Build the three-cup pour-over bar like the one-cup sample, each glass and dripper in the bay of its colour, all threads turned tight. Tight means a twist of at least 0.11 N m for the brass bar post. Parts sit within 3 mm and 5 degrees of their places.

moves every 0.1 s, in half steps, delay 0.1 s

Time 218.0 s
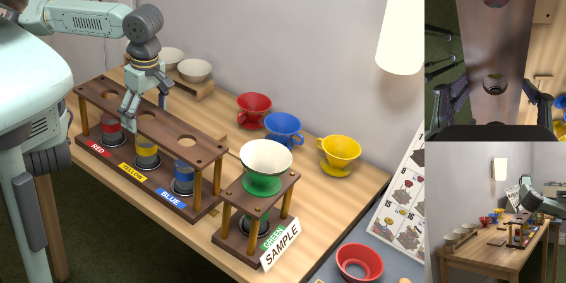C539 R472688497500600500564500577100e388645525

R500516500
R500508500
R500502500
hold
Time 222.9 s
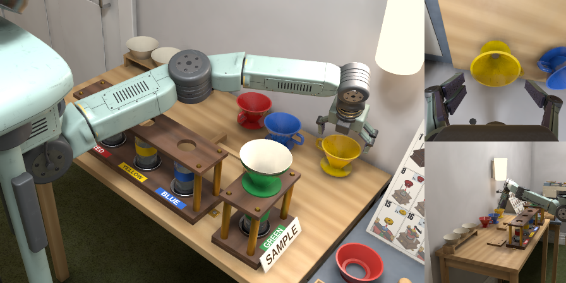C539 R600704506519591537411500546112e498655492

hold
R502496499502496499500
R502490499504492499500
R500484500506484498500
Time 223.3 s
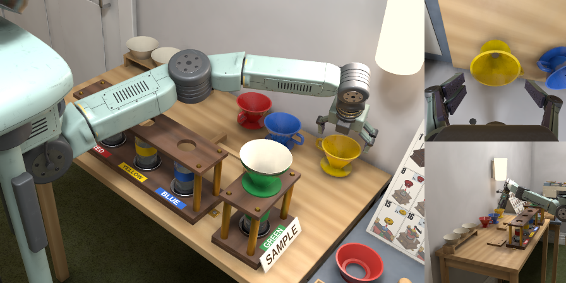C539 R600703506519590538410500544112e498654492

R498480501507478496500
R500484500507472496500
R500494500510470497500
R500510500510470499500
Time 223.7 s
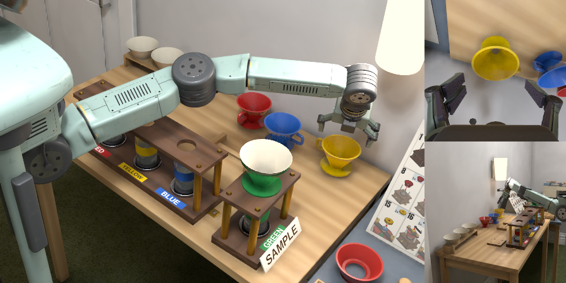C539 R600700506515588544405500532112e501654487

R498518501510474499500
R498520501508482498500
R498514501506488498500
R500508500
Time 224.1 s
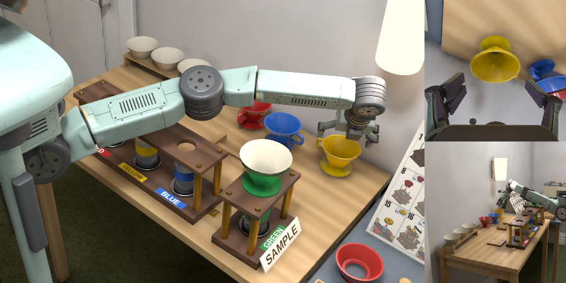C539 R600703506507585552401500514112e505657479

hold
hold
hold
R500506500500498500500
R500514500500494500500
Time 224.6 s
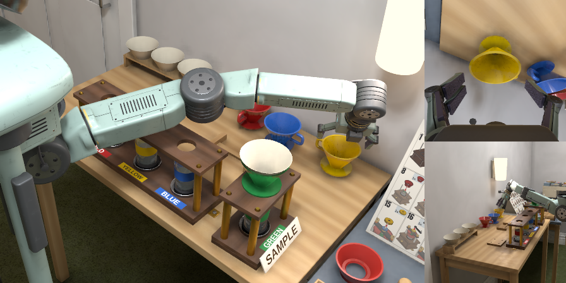C539 R599704506506585553401500511112e506658478

R500528500500492500500
R500536500500492500500
R500532500
R500524500
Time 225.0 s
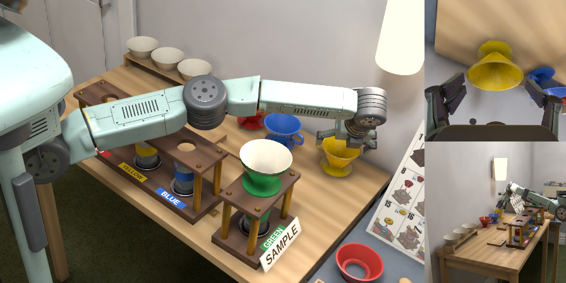C539 R599710507503585553400500506112e507661476

hold
hold
hold
R500500500500500500484
hold
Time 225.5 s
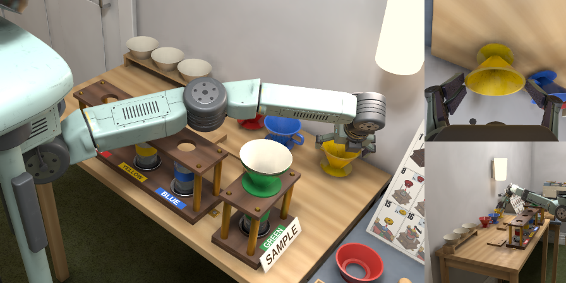C539 R599712506503585553400500506112e507662476

hold
hold
hold
hold
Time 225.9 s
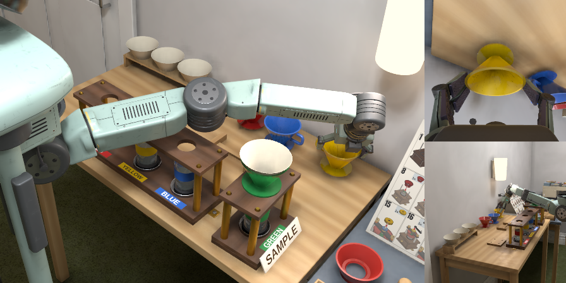C539 R600712506503585553400500506101e507662476

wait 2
R498486501500502500500
R494468500500506500500
R481440499500512500500
R468424498498522501500
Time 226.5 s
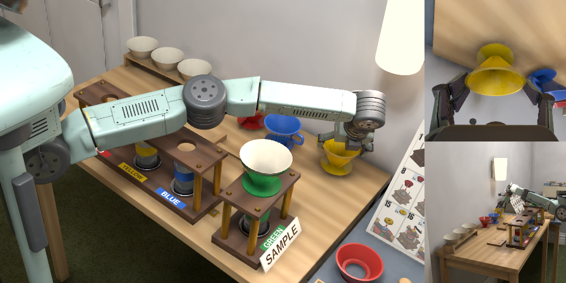C539 R599709506504585553400500508101e506660478

R458424497498530501500
R449438497498536501500
R445450496498538501500
R443458497498538501500e424468579
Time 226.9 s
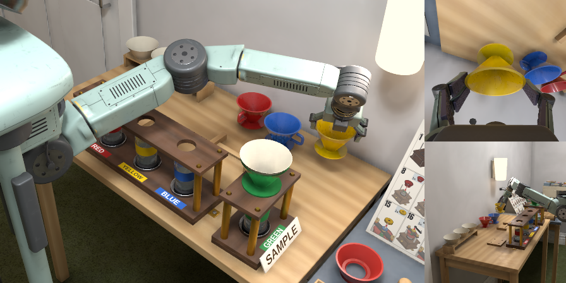C539 R591695506515585551404500527101e494647495

R445464494501540502500e427486574
R445470494501540502500e431508573
R445474496498540501500e432516568
R446478498498538501500
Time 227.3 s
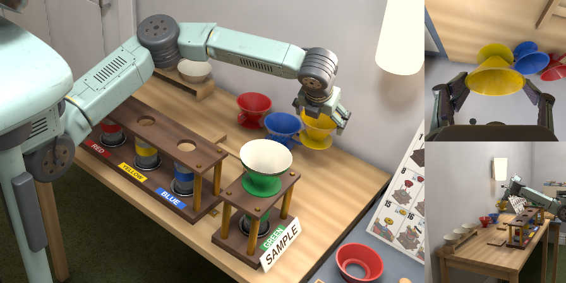C539 R580688505528585545415500553101e479643511

R445480496500540500500
R446482494500540500500
R445484494499540502500
R443482497499540502500
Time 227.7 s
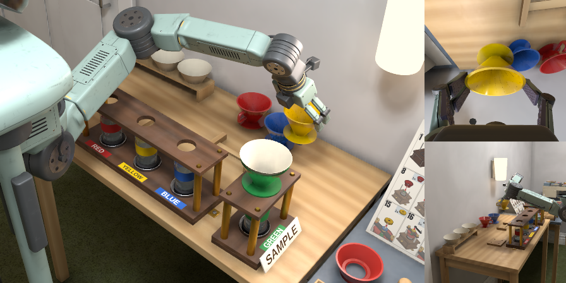C539 R570684504538584537430500572101e464644522

R445482494498540501500
R445482494500540500500
R445482496500540500500
R445482496500540500500
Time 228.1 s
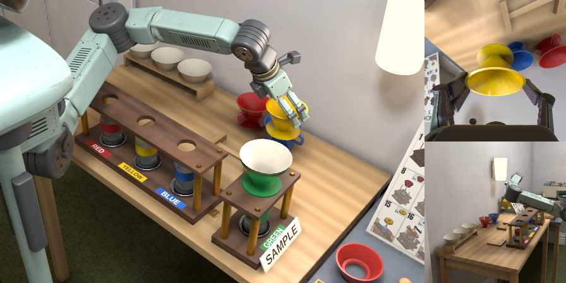C539 R557680503548585523457500590101e449646529

R445482496498540501500
R445484494498540501500
R445482494500540500500e440522514
R445482494500538500500e445520511
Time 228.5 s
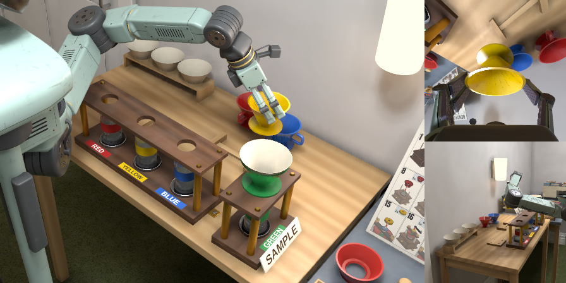C539 R545677502552585508484500599101e435651534

R443482495500540500500
R443484495499540502500
R445484496499540502500
R447482496500540500500
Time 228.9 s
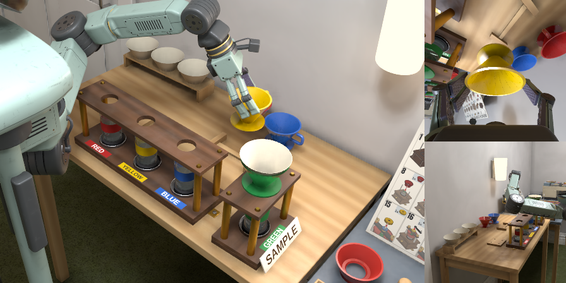C539 R534673501553585494512500599101e424657536

R445482496500540500500
R443484495500538500500
R443484495499540502500
R443484495499540502500
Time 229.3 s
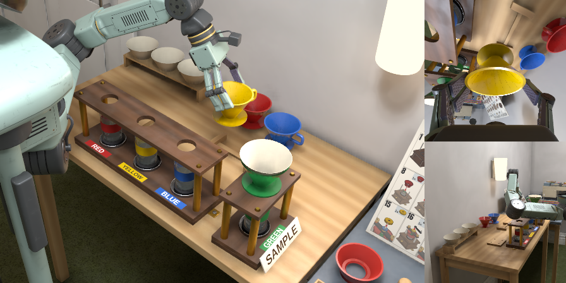C539 R522670500549585480539499592101e417663537

R443482497499540502500
R443482495500540500500
R443482495500540500500
R443484495500540500500
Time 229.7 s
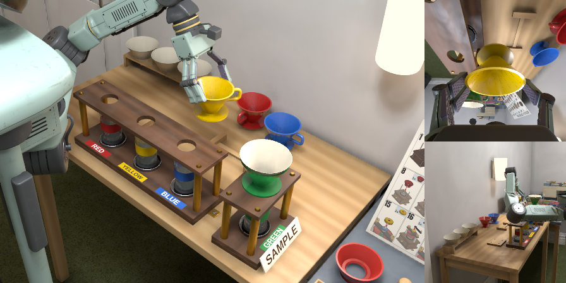C539 R510667499541585467563499577101e414668537

R443486497499540502500e485496498
R445490496499540502500e463474494
R443492497501540502500e454462490
R441494497500538500500e453466488
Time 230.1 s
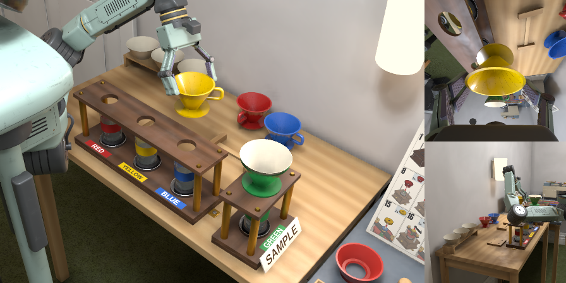C539 R499664498530585456583500556101e410668537

R441496497500538500500e457468487
R443498497500540500500e458462484
R443502495501540502500e460458482
R443506497501540502500e460464482
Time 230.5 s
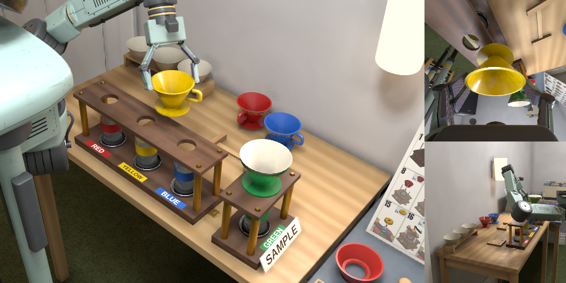C539 R488663498519585451594499535101e401661534

R445514496498538501500e465478485
R449522497498534501500e470490488
R460524498500526500500e476494490
R475518499500518500500e483494492
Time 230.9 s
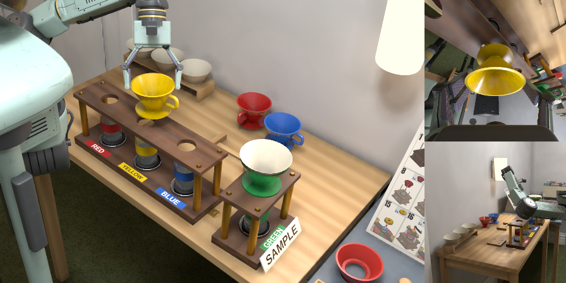C539 R475666497503585447600500505101e393656531

R489508499
hold
hold
R502508501e498498499
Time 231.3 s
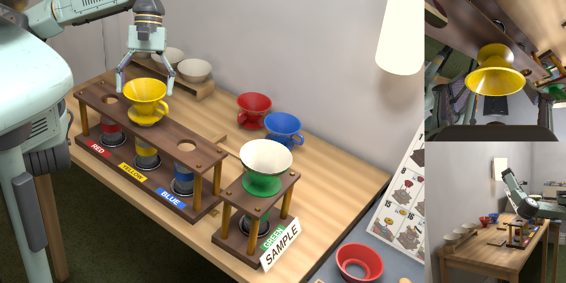C539 R472669497499585447600500497101e391655530

R503518503e495492495
R501520504e490488492
R501518502e490488492
R500516500e495494495
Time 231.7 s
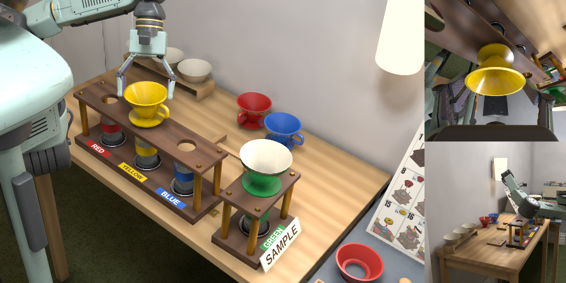C539 R472672497499585447600500497101e389654529

R500514500
hold
R500502500
hold
hold
R500500500
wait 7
R500500500500500500514
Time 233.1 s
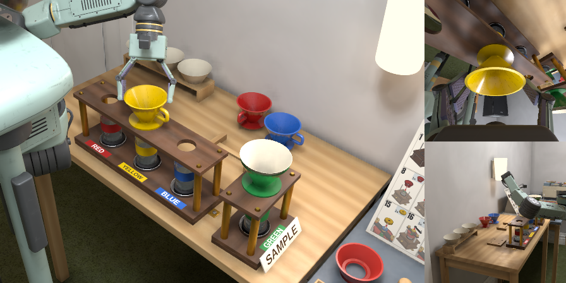C539 R472674497499585447600500497101e388654528

hold
hold
hold
hold
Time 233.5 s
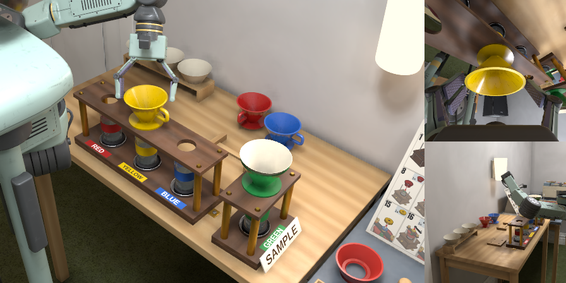C539 R472674497499585447600500497115e388654528

hold
R500498500
R500486500
R502472501
R509460504502500501500
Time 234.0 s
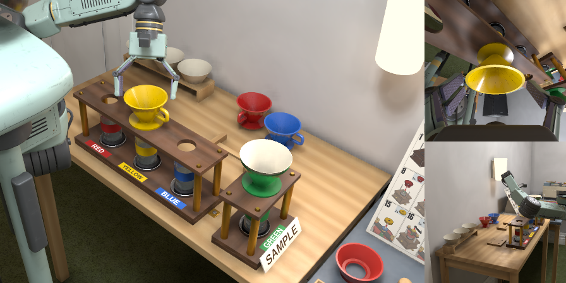C539 R472673497499585447600500497115e389653528

R523456508506502500500
R550470517510502499500e552462507
R575488525512500499505e571462510
R594502532516500500500e584466510
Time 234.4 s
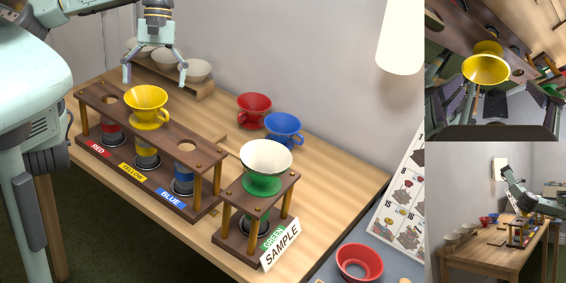C539 R479665500498587451600500497115e395647529

R601512537518500499500e591472508
R603526536518500499500e589482507
R601540535518498499500
R596548534518498497500
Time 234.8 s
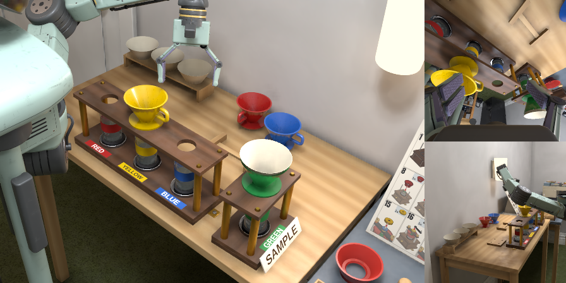C539 R500669507498592461600501496118e413641531

R592552535518500497500
R592554533518500497500
R594556532518500497500
R596556534518500497500
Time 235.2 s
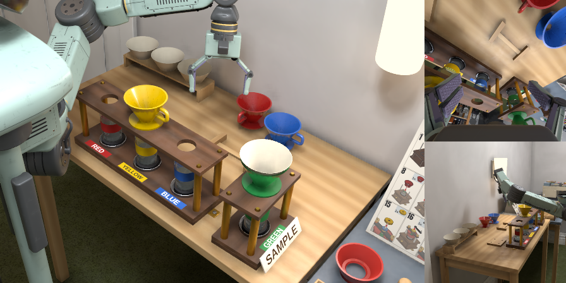C539 R519679514498596472600501496120e430642531

R592554535518500497500
R594556534520500499500
R594556532518498499500
R594554532518498497500
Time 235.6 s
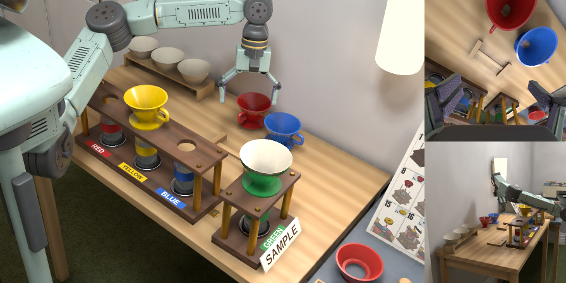C539 R538690520499599484600501496120e448645529

R592554533518500497500
R589554532518500497500
R581548530516500498500
R558536523514500498500
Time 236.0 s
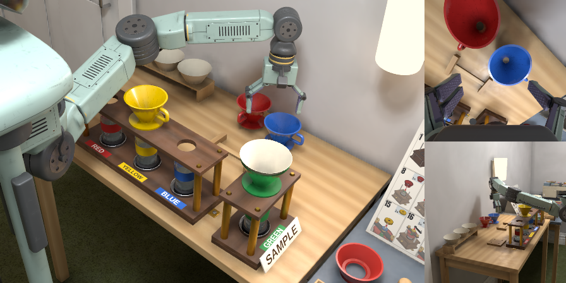C539 R556700527499600495600501497120e465650523

R537524515
R519512507
hold
hold
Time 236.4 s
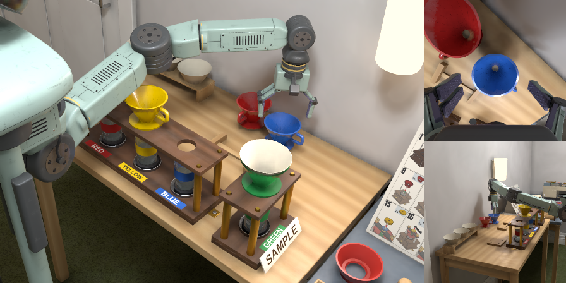C539 R563704529499600499600501496120e474653518

R498500501502500499500
R500500500
Re499492498
Re500480494
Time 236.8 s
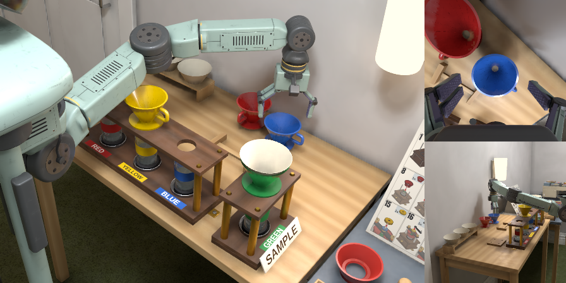C539 R563704529500600500600500496120e474652518

Re497464488
Re498462486
Re500466485
Re501474487
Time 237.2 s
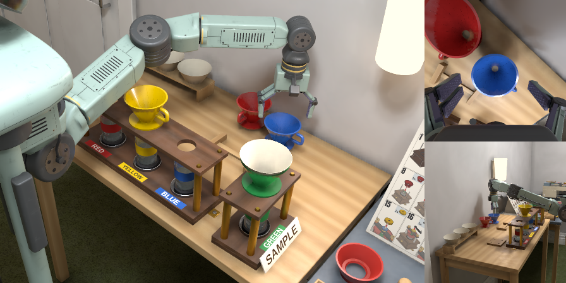C539 R563704529500600500600500496120e474647516

hold
hold
hold
R498508501
R498516501
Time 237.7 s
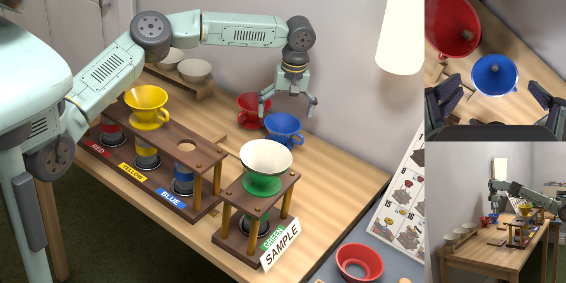C539 R563704529500600500600500496120e474643514

R498528501
R500534500
R500532500
R500524500
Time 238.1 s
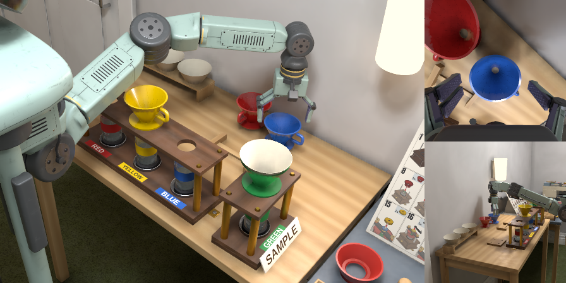C539 R563709529500600500600500496120e474645516

hold
R500504500
hold
R500500500500500500476
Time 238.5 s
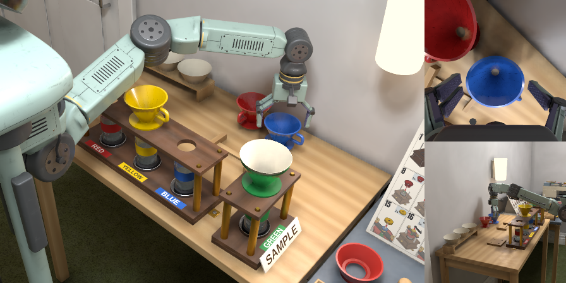C539 R563712529500600500600500496120e474647516

hold
hold
hold
hold
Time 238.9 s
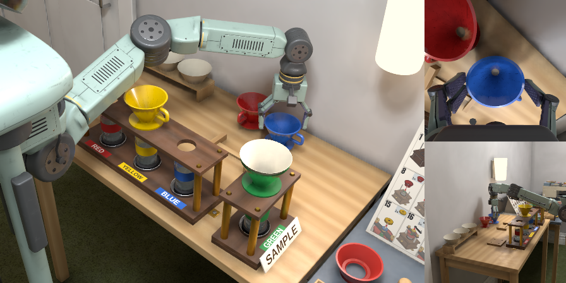C539 R563712529500600500600500496103e474647516

hold
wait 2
R498486499
R492468492
R476440482e472478510
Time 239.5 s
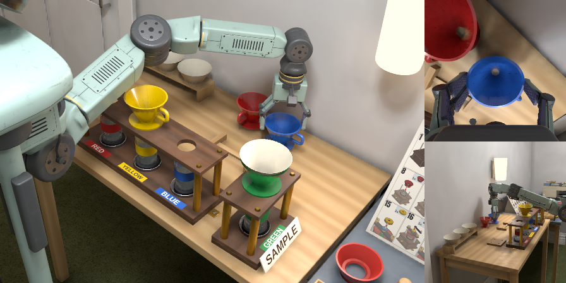C539 R563712529500600500600500496101e473646516

R462420467e456480520
R444416453e441482528
R433424444e435482528
R425432438e433488529
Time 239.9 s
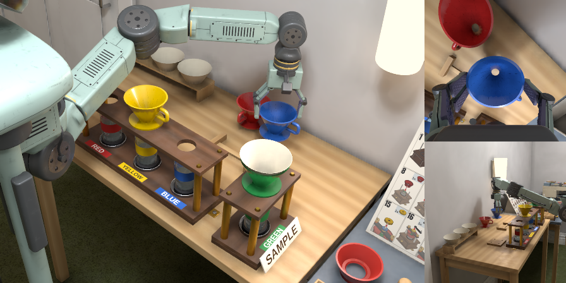C539 R556697523500600501600500497101e465642520

R422436436e437480519
R422438434e439476513
R419436433e445486513
R422436434e451490511
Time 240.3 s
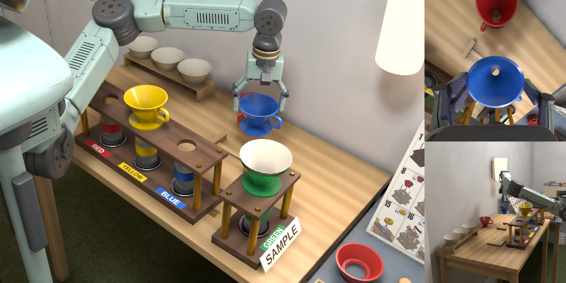C539 R540684510501600501600499496101e452637524

R422438434e451478503
R419440433e447466496
R419444431
R416454430
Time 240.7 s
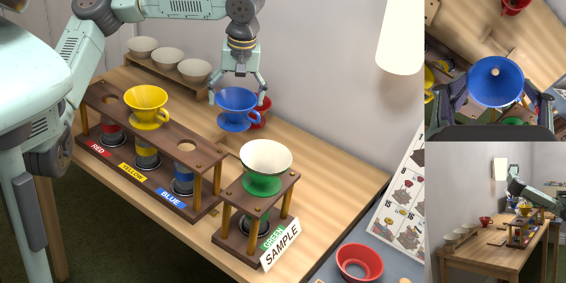C539 R524672497501600501600499496101e441633525

R413468426e463502508
R414490428e469518515
R419510433498498501500
R441520452
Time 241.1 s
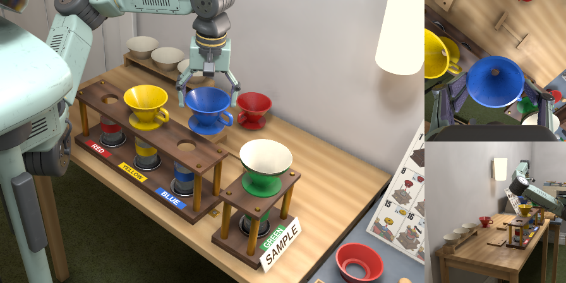C539 R509665484501600501600499496101e432631526

R462518467
R483512484
hold
hold
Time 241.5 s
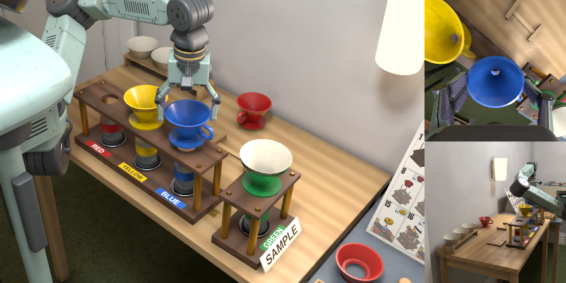C539 R498669475501600501600499497101e428632527

hold
R501508502
R501516502500502500500
R500520500
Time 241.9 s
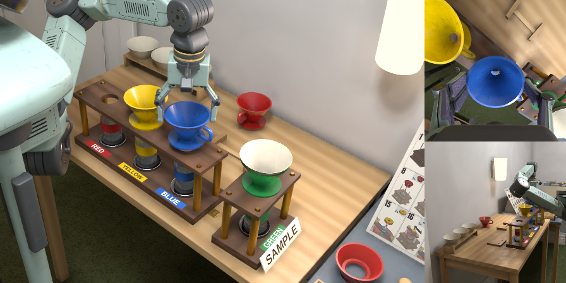C539 R498670475500600500600500497101e428633527

R499518498
R500514500
R500512500
R500508500
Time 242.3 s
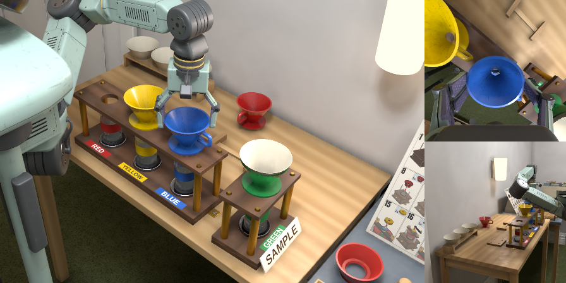C539 R498673475500600500600500497101e428634528

hold
hold
R500502500500500500514
hold
hold
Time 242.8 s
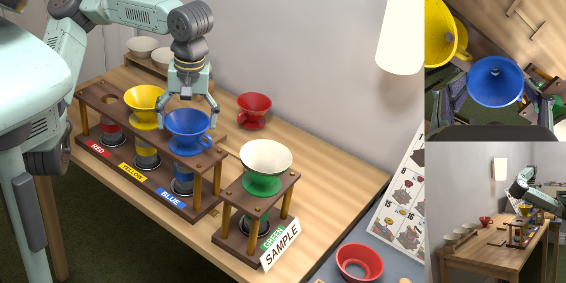C539 R498674475500600500600500497101e428635528

hold
hold
hold
R499492502
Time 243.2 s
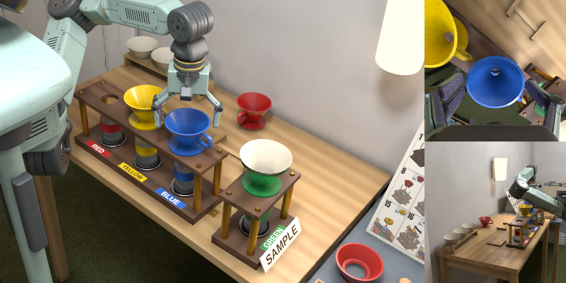C539 R498674475500600500600500497115e428635528

R495478504
R485466512
R468460527
R448468545500498500505
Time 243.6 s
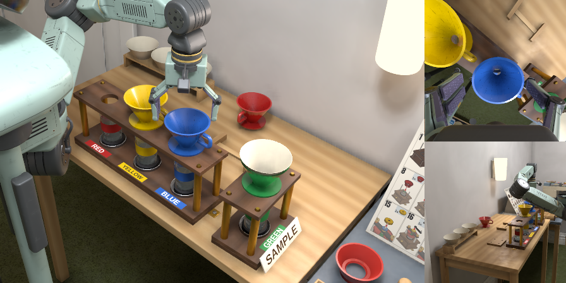C539 R496670477500600500600500496115e427634528

R428480563
R420494570e395526502
R418500572501498502500e380512485
R431502558501498502500e391494472
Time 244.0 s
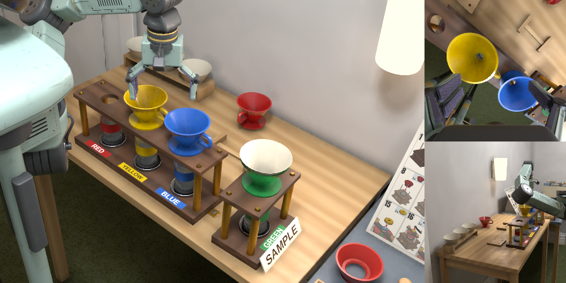C539 R481666490501600500600499497120e410639529

R453502540e425494475
R473500524e458496484
R489500511
hold
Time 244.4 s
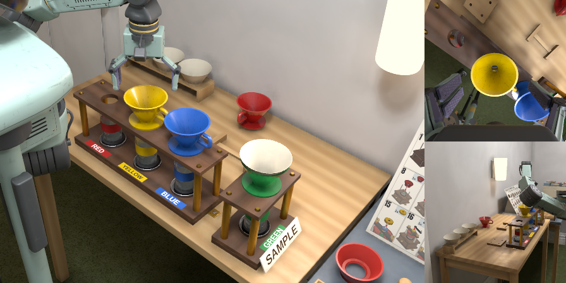C539 R472666497501600500600499498120e393639525

hold
hold
R502508499
R501518498
R499528498
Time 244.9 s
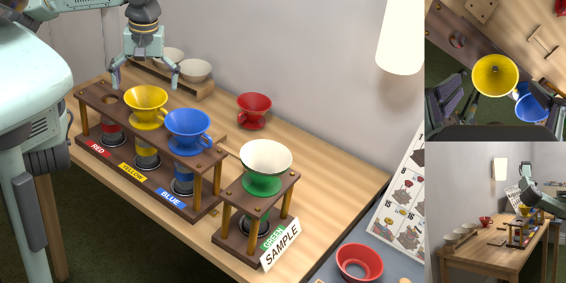C539 R472666497500600500600500498120e393639525

R500536500
R500530500
R500522500
R500510500
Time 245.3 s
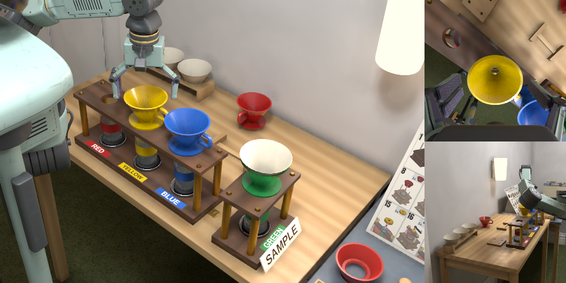C539 R472673497500600500600500498120e392642526

hold
hold
R500500500500500500476
hold
hold
